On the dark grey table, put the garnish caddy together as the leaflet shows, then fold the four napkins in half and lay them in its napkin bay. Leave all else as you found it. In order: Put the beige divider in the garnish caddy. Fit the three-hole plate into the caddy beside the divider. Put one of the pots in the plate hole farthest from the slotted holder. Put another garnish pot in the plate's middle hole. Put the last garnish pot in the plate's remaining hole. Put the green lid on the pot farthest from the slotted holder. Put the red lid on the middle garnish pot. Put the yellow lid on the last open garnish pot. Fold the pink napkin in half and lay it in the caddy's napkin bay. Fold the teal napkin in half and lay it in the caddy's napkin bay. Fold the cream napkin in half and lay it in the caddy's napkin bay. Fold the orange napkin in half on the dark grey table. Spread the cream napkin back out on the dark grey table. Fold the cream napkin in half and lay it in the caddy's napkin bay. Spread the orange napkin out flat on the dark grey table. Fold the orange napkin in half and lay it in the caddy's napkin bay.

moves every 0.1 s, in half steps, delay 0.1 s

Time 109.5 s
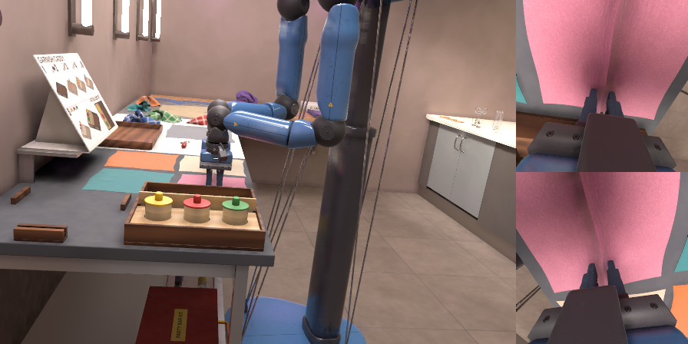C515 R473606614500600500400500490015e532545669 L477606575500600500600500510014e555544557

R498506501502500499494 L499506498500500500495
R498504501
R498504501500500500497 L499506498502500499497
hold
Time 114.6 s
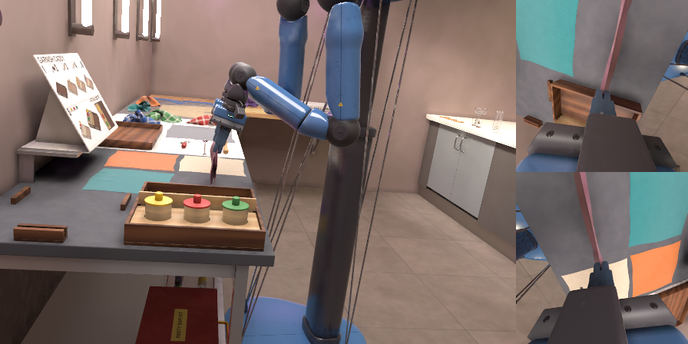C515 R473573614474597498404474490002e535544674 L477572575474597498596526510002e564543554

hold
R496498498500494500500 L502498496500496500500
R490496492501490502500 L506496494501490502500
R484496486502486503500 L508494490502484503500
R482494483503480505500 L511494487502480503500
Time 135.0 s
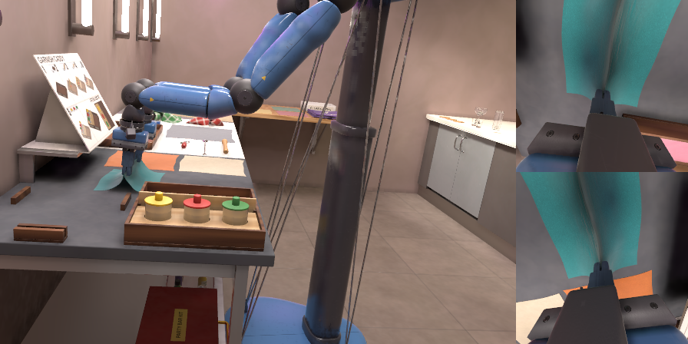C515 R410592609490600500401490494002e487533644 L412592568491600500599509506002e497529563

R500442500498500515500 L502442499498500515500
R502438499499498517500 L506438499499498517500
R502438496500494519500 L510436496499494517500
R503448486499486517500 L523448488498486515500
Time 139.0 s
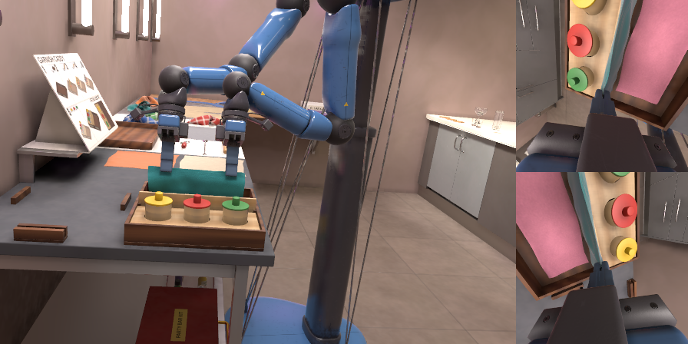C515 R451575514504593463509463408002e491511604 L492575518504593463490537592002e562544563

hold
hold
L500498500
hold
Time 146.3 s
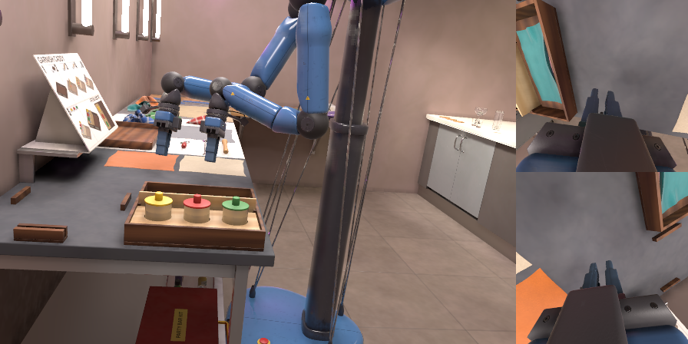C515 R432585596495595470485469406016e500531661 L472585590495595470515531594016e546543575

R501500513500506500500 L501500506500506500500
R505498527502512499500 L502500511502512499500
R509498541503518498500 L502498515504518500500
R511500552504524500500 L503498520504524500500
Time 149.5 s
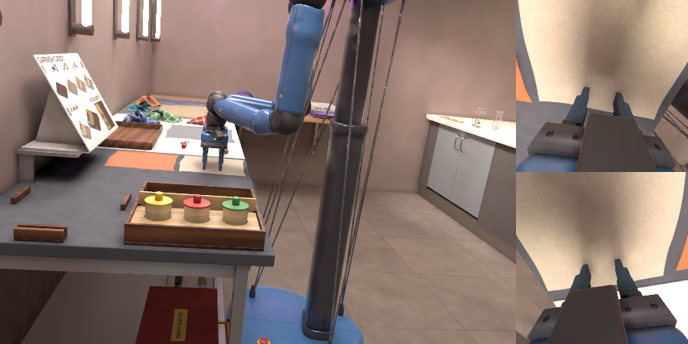C515 R466605682500600500400500492046e546544690 L470605642500600500600500507046e527545586

hold
R500502500 L500502500
R500506500 L500504500
R500506500 L500504500
R500506500 L500506500
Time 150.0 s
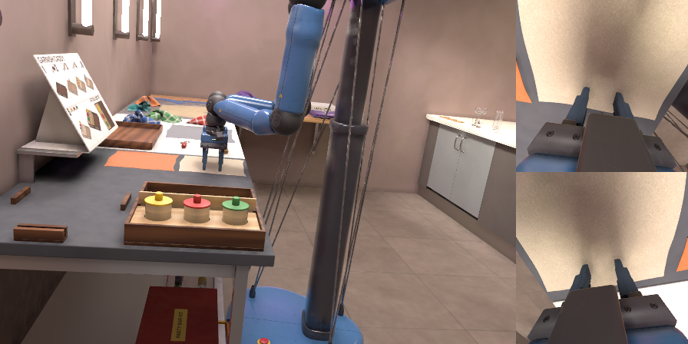C515 R466606682500600500400500492046e546544690 L470605642500600500600500507046e527545586

R500506500 L500506500
L502508499
hold
R500504500
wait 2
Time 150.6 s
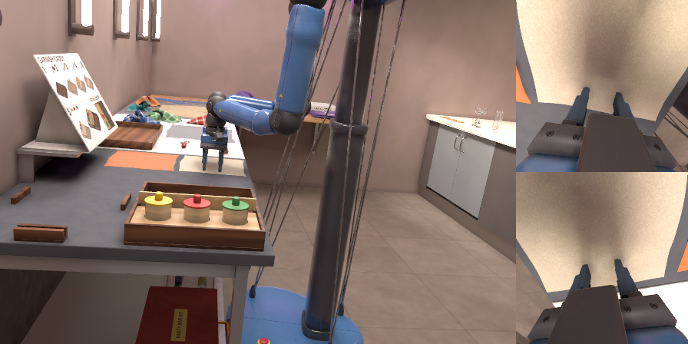C515 R466606682500600500400500492046e546544690 L470606642500600500600500507046e527545586

R500504500500502500493 L500506500500500500493
hold
hold
R500504500500500500504
L502506499500500500493
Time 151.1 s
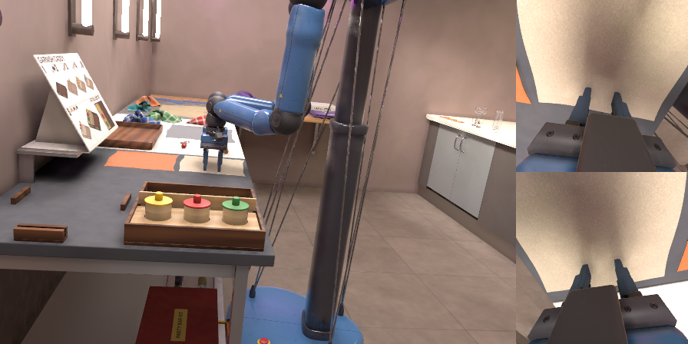C515 R466606682500600500400500493043e546545690 L470606642500600500600500507040e527545586

R500506500500500500493
L500506500500500500493
hold
R500504500 L499506498500500500493
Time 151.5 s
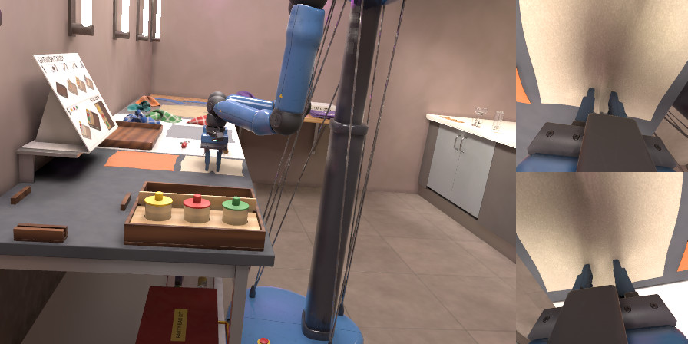C515 R467606682500600500400500493033e546544690 L470606642500600500600500507027e527545586

R500504500500500500493
L499506498500500500493
R500506500500500500493
L499506498500500500494
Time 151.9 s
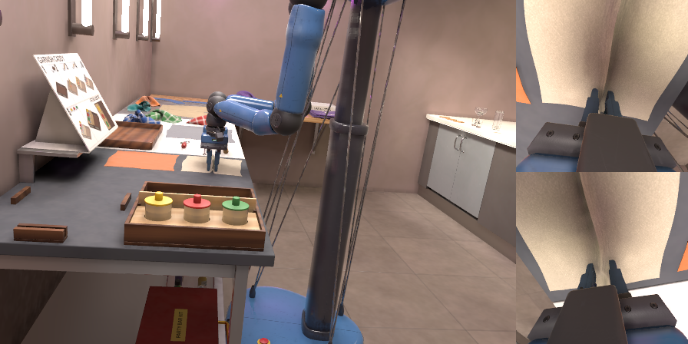C515 R467606682500600500400500493021e546544690 L470606642500600500600500507015e527545586

R500504500500500500493
L499508498500500500497
R498506501500500500495
L502506499500500500497
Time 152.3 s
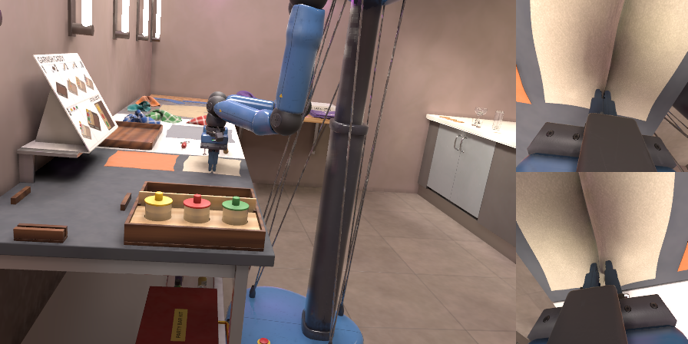C515 R467606682500600500400500493010e546544690 L470606642500600500600500507003e527545586

R500506500500500500497
R500504500
R500504500500500500497
L502508499
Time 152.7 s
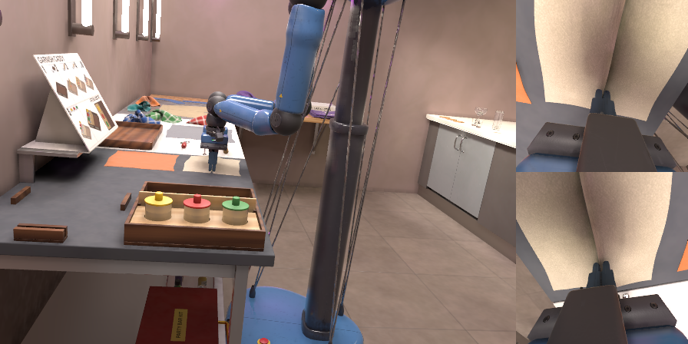C515 R467606682499600500400499493002e546544690 L469606642499600500600501507002e527545586

R500506500 L502508499500500500504
L502506499
hold
R500504500499500498504
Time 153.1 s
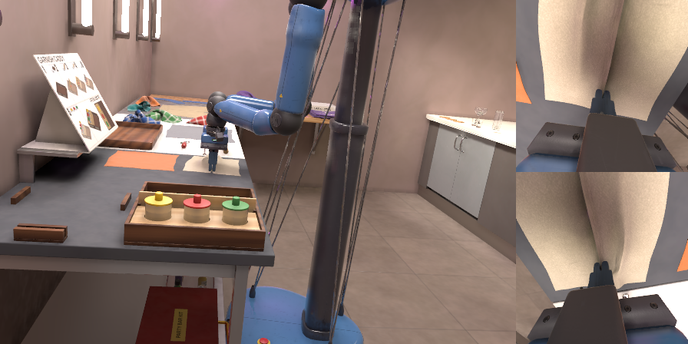C515 R467606682499600500400499493002e546544690 L470606642499600500600501507002e527545586

L502508499
hold
R500506500 L502506499
hold
R500504500
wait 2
R500498500 L502502499
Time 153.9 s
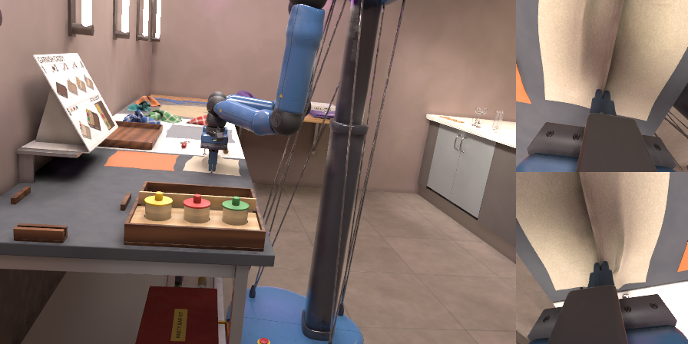C515 R467606682500600500400500493002e546545690 L470606642499600500600501507002e527545586

R500492500499500503500 L502494499500500500500
R501482502 L502484499499500503500
R501472502500500504500 L500474500500500504500
R500464500500500507500 L500464500499500505500
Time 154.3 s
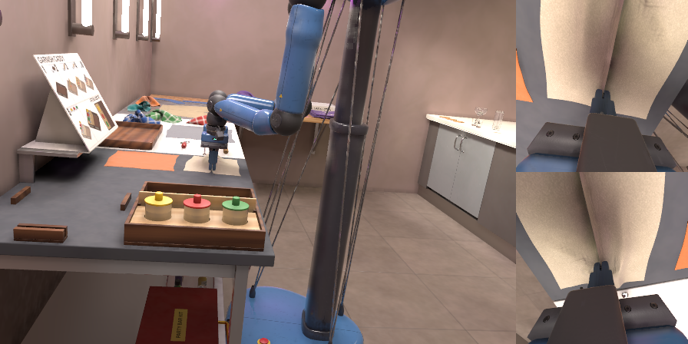C515 R466603682498600500400498493002e548544690 L470603642498600500600502508002e528545585

R500458500500500507500 L501456497498500508500
R500454500501500509500 L502452499499500510500
R500452500500500512500 L500452500499500510500
R501448502498500513500 L500450500498500513500
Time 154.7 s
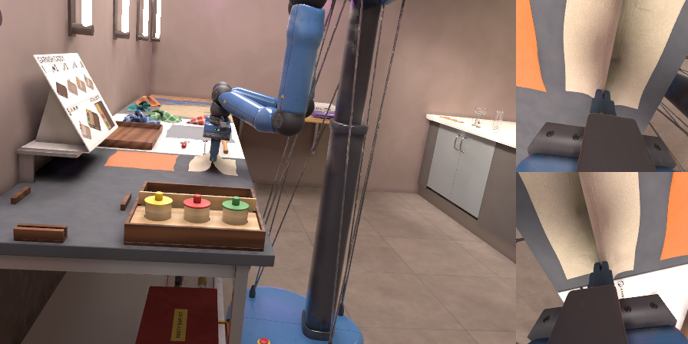C515 R467593682491600500401491493002e551544691 L470593642491600500599509507002e529545584

R500444500498500515500 L500446500498500515500
R500442500500498519500 L501442497497500518500
R496442498500496519500 L501440497498498520500
R485444491497492518500 L498444492498490520500
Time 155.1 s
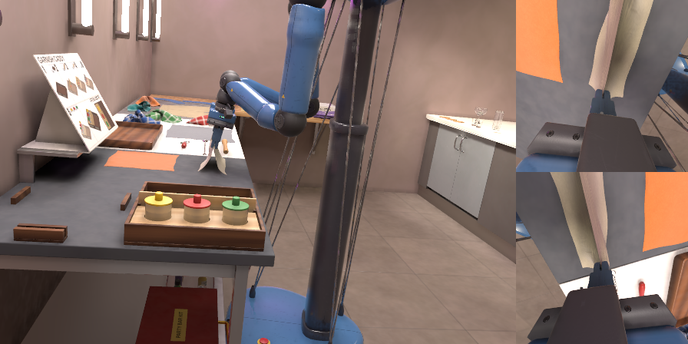C515 R466580681479598498403479492002e556543691 L470581642479598499597521507002e531545582

R474448485497486518500 L496450486497484518500
R468460482498482515500 L495460484497482514500
R470474481497482511500 L493472485496482509500
R476482484500486507500 L494484487497484507500
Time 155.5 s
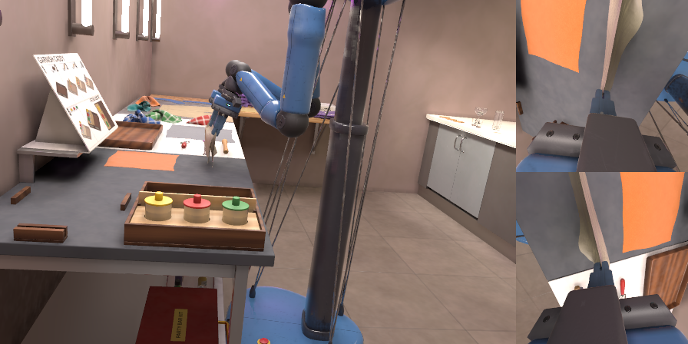C515 R461570678467594493408467482002e554544691 L469570639467594494592533518002e531545582

R482488490499490505500 L496490490499490505500
R489490493499492505500 L499490494500492504500
R491492494499494503500 L500490496499494503500
R495494496501496502500 L501496497498496501500
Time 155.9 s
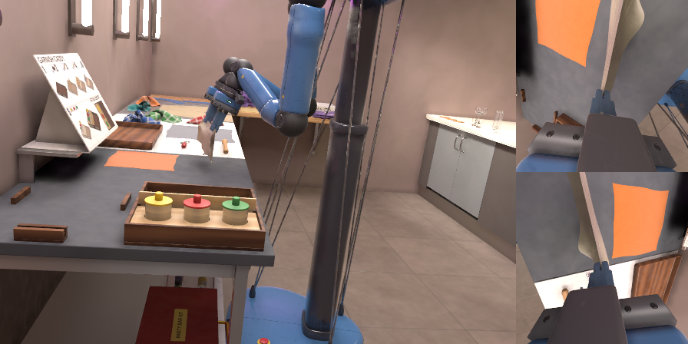C515 R457567676464593490411463475002e551544691 L468568637464593491589537525002e531545582

R497498499
L499500498
hold
hold
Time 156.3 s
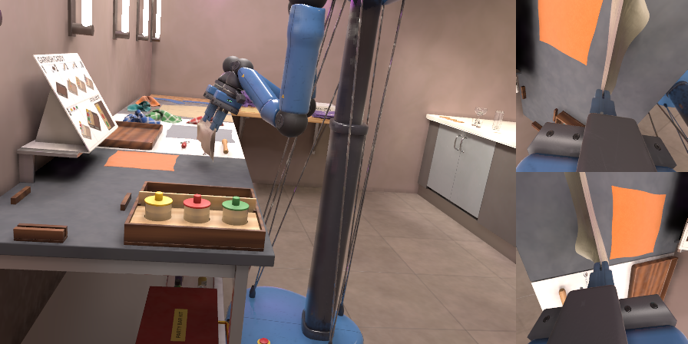C515 R457567675464593490411462474002e551544691 L468568637464593490589537526002e531545583

hold
hold
hold
hold
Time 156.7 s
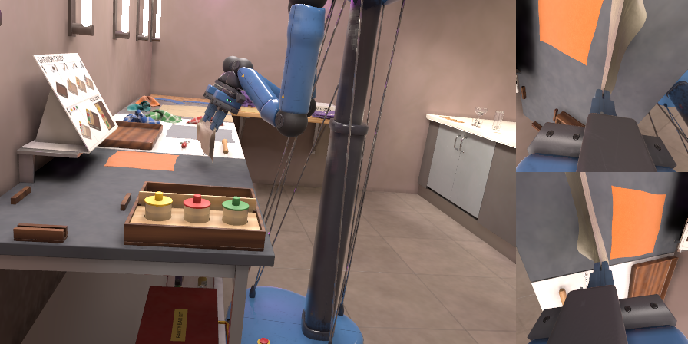C515 R457567675464593489411462474002e551544691 L468568637464593490589537526002e531545583

hold
hold
hold
hold
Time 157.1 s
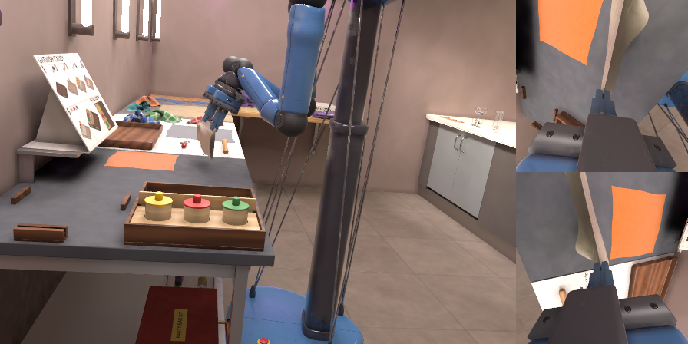C515 R457567675464593489411462474002e551544691 L468568637464593490589537526002e531545583

hold
hold
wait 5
B500500505
B500502516
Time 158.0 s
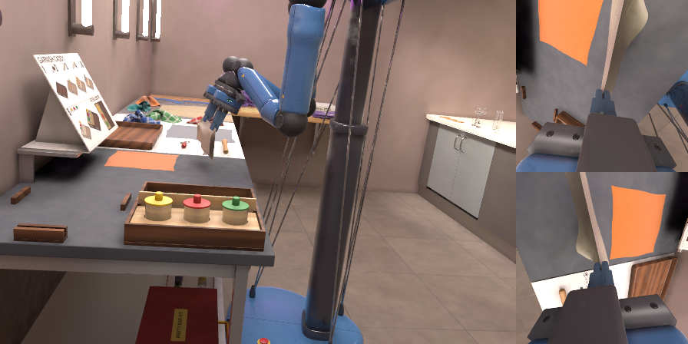C515 R457567675464593489411462473002e551544691 L468568636464593490589537527002e531545582

B500504530
L501500497 B500506543
B500508554
B500509563
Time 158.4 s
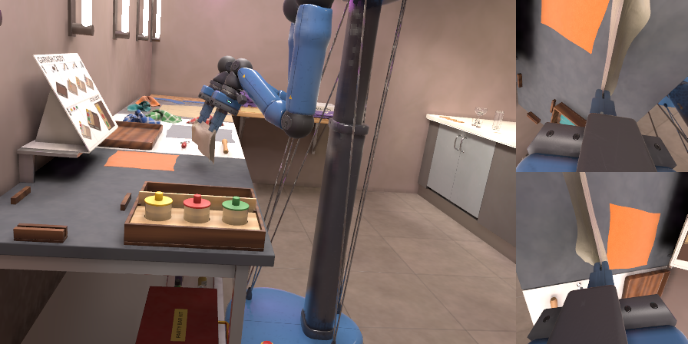C515 R452567660466593485415462462002e543544687 L468568623466593485585537538002e538545577

B500509568
B500509570
B500510570
B500509566
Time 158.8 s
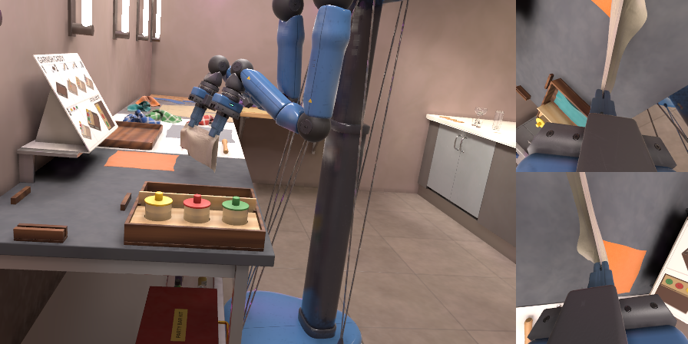C515 R449567632470593478425463445002e532544679 L473568600470593478575537555002e550545571

B500508559
B500506549
B500505537
B500503524
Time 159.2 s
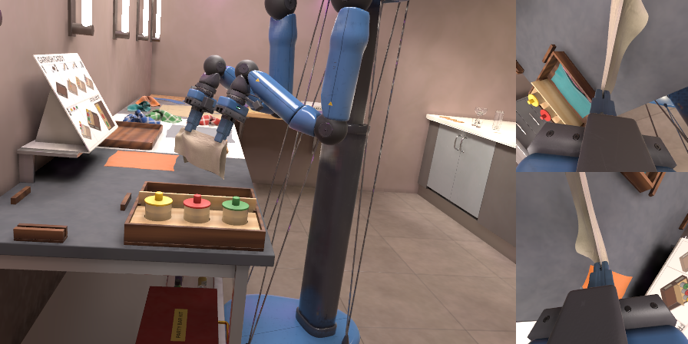C515 R451567613473593474435463434002e525544672 L479568585473593474565537566002e560545568

hold
hold
hold
hold
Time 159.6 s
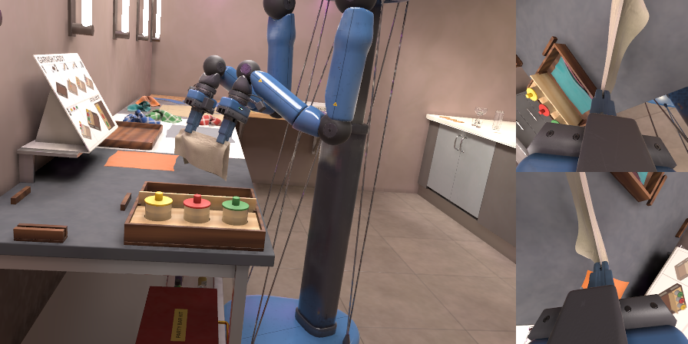C515 R451567611474593473436462433002e525544672 L479568584474593473564537567002e561545568

hold
hold
hold
hold
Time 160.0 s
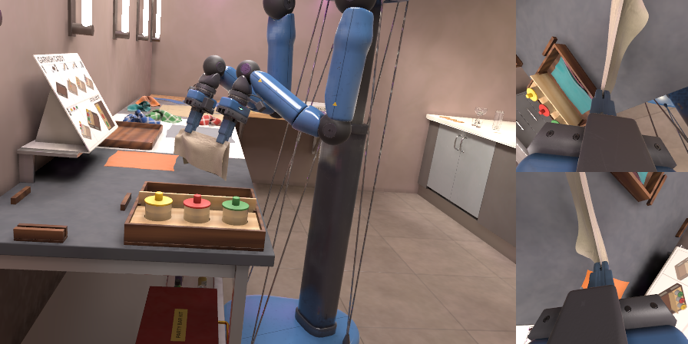C515 R451567611474593473436462433002e525544672 L480568583474593473564537567002e561545568

hold
hold
hold
hold
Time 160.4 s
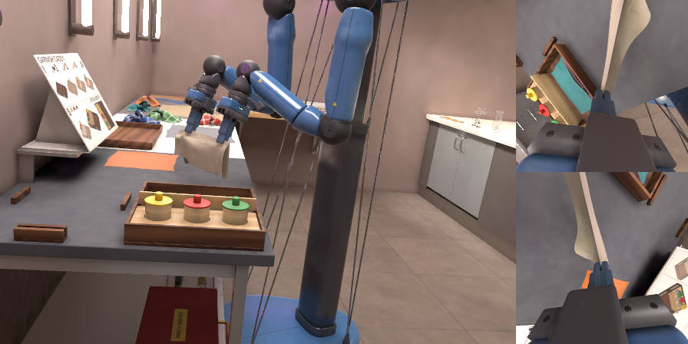C515 R451567611474593473436462433002e525544672 L479568584474593473564537567002e561545568

hold
hold
hold
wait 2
R498498489501498502500 L499498491500498500500
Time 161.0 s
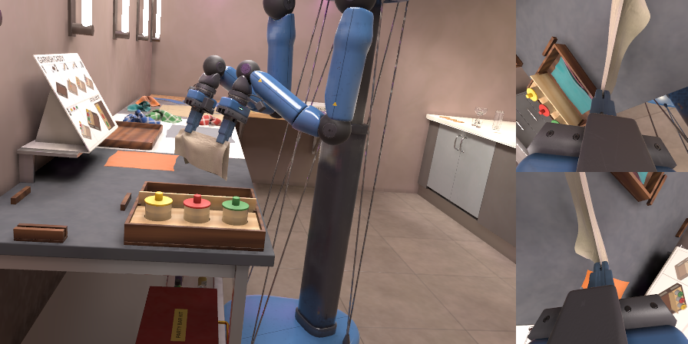C515 R451567611474593473436462433002e525544672 L479568584474593473564537567002e561545568

R494498475499494503500 L500496481498494501500
R489496460500492504500 L500494469497490502500
R487494447500488504500 L499492461497486502500
R481492434500486507500 L497492453497482502500
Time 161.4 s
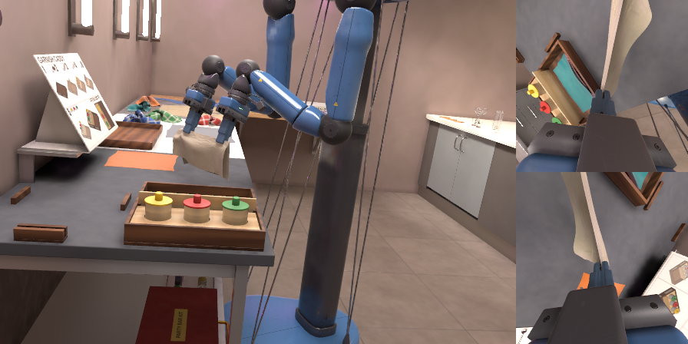C515 R449566605473592472440461430002e519545668 L479567579474592471560539570002e562545567

R480492425498484508500 L496492448495480503500
R483492422498482508500 L499490444495480503500
R483490419498480508500 L499492444496478505500
R485492418500478507500 L502492445498476504500
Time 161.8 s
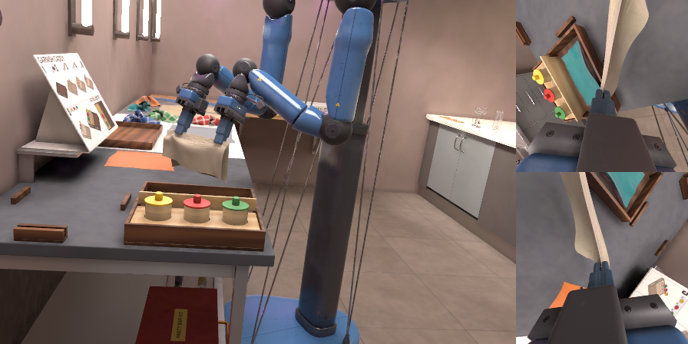C515 R445565588472590468452458423002e510545659 L479565567477591465548542577002e562545567

R488494416500478507500 L504494446498476504500
R491496416500476507500 L506496449498476504500
R495496414500474507500 L510498452499474505500
R499496414500476507500 L510498452499474505500
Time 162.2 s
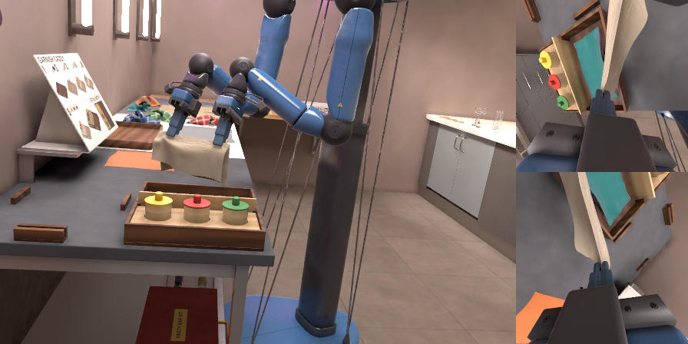C515 R442564569473589463469456416002e502542648 L480564555481590460532544584002e562545567

R502498415500476507500 L512498451500476504500
R504498415500476504500 L514498449502476503500
R507498416501476502500 L515498448502478503500
R513500417501478502500 L515500448501478502500
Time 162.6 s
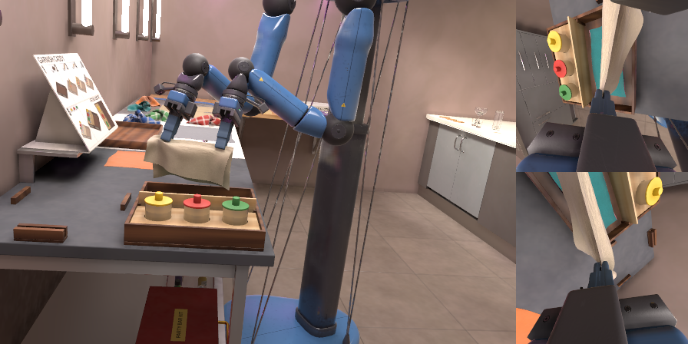C515 R443563550477588459486456412002e497538635 L482564544486590458514544589002e563545567

R515502418501480502500 L517502447500478500500
R518504421503480501500 L519504446502482499500
R519506423503484501500 L519506446503484498500
R519508427503486501500 L520508448504484495500
